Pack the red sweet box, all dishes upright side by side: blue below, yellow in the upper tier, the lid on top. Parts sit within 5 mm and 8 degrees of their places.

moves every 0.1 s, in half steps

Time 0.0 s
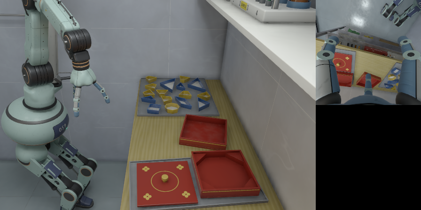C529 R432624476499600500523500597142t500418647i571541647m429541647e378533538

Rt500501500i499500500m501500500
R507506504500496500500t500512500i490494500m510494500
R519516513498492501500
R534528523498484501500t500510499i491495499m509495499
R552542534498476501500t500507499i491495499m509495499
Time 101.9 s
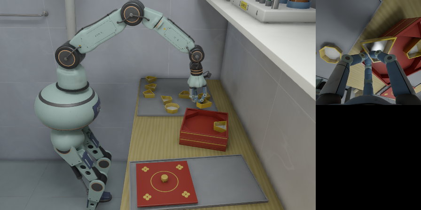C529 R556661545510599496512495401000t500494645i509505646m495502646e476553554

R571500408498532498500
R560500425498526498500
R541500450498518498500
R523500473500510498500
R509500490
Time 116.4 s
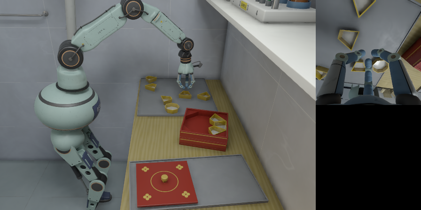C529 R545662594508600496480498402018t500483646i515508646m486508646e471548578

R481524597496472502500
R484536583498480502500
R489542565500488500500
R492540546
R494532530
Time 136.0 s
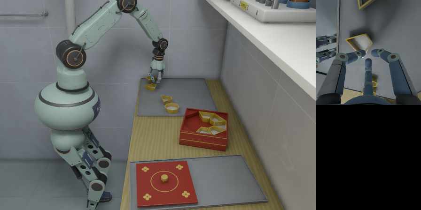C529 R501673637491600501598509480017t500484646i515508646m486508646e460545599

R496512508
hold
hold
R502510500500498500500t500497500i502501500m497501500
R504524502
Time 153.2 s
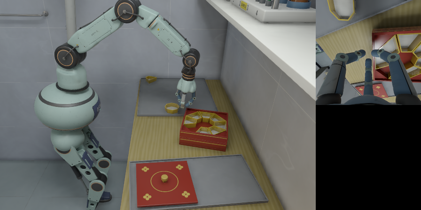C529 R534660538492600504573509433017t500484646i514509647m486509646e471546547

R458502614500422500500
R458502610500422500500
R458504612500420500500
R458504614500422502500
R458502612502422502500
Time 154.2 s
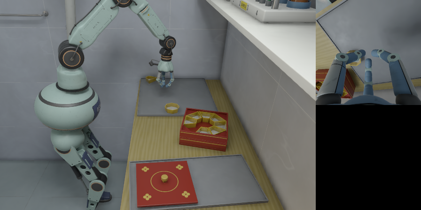C529 R511661599495600492573509568017t500484646i514509647m486509646e459535580

R458504610500422502500
R456504612500420500500
R456502612500422500500
R456502612500422502500
R458502610502422502500
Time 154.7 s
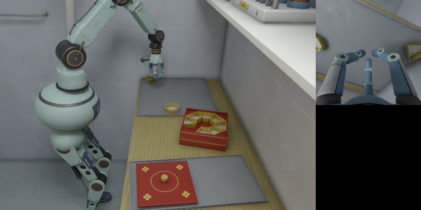C529 R500662630501599490507510599017t500484646i514509647m486509646e453536596

R458502610502422502500
R458502612500422502500
R458504610500424500500
R457510608502428500500
R459520604502436502500
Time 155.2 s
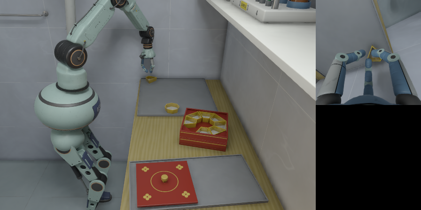C529 R488664660506600492440510579017t500484646i514509647m486509646e447541611

R467532590502456502500
R474544571502476500500
R482544549502488500500
R488536533
R493522528m494507502
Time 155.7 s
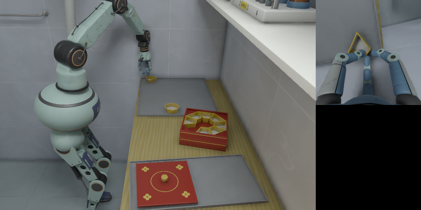C529 R483673673506600496427507568010t500484646i514509647m494498643e445551622

Rm490511504
Rm486514505
Rm484516506
R501504518t500505500i496497500m493511506
R507504512494498500500m496509505
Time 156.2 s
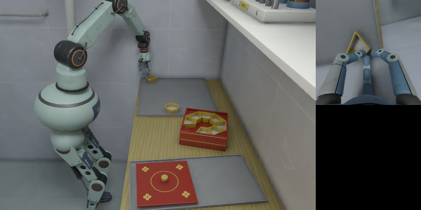C529 R483674673506600498428506569008t500485647i513508647m494498644e445551621

R514506505496498502500t500505500i496497500m497508504
R518506497498498504500t500503499i497498499m499504501
R521506489500500504500t500508496i491495495m505499497
R523504483502500506500t500512494i485492491m510494493
R521504481504500506500t500511494m511494492
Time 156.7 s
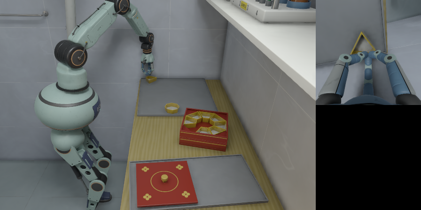C529 R487675671503600502427500568000t500492645i507504645m496502644e449551619

R517502481506500504500t500503499i495498498m504498498
R513502485504500504500t500499501i501501501m498501501
R509502490502500502500t500499500i499500500m499500500
Rt500501499i498499499m501500500
Rt500500501i500501501m497502502
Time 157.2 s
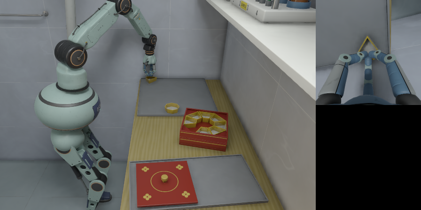C529 R490675669501600505427497568002t500490646i508504646m494503646e451551616

Rm498502502
hold
R500512500500502502500t500501500
R500524500
R500530500
R500528496
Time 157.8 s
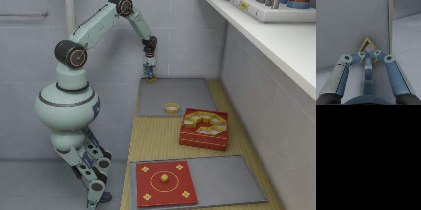C529 R490679669500600505427496569003t500491647i508505647m492505647e452554617

R497518482
R495506472
R494502466t500499500i502499501
R492502464
R492502464t500498500i503499501
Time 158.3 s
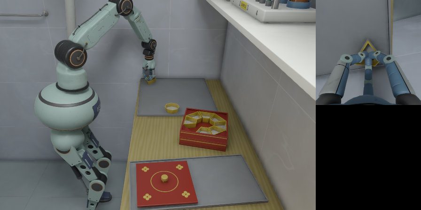C529 R489681662500600505427496569001t500492646i506505646m492505647e453551615

R494502462
R494502464t500498501i504499501
R494502468
R497498484i505500501
R500494500
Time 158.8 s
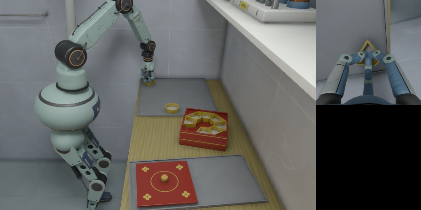C529 R487681654500600505427496569003t500490647i508504646m492505647e454548611

R500494506i504501501
Ri500501501
Rt500501500i498500500
hold
R500496502t500495499i503503499m495503499
R500482502t500491500i507505500m492504500
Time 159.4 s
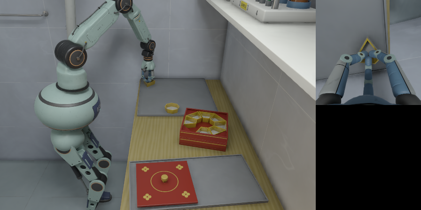C529 R487680655500600505427496569005t500490647i510505647m491505647e453548611

R496468502m492504500
R485470515494500496500t500495500i505503500
R473478527486500493500
R472488533484500491500
R473494529488500493500
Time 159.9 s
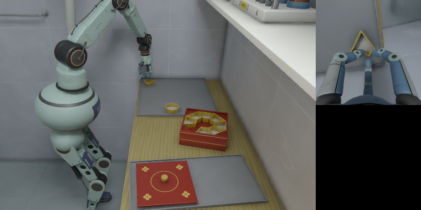C529 R483674660504600497427505568022t500481646i516509647m484509647e447545614

R485496517494500496500
R496498504498500498500
hold
hold
R498514498498500502500
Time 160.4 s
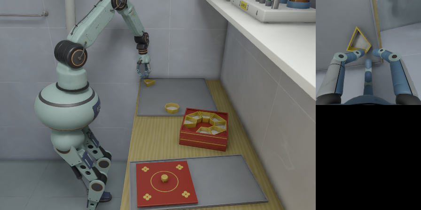C529 R481673662507600494427509568022t500481646i517510647m483509647e445545616

R498528498
R500532500
R502528500
R500524498
R500520498
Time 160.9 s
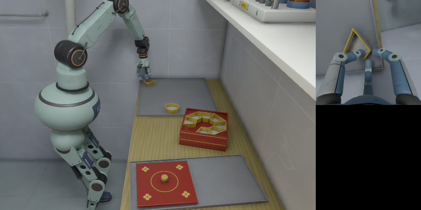C529 R481681661506600493427509568022t500481646i517510647m483509647e447550619

hold
R500504500
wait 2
Rt500505500i496498500m505497500
hold
Rt500505500i496498500m505497500
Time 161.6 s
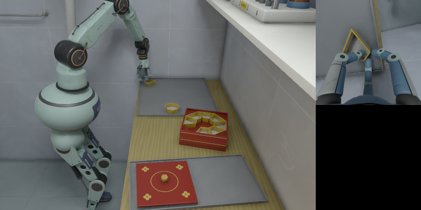C529 R481682661506600493427509568016t500485646i514508647m486508647e448551620

Rt500505500i496497500m505497500
Rt500505500i496497500m505497500
Rt500505500i496497500m505497500
Rt500499500i495497500m501499499
Ri495497500
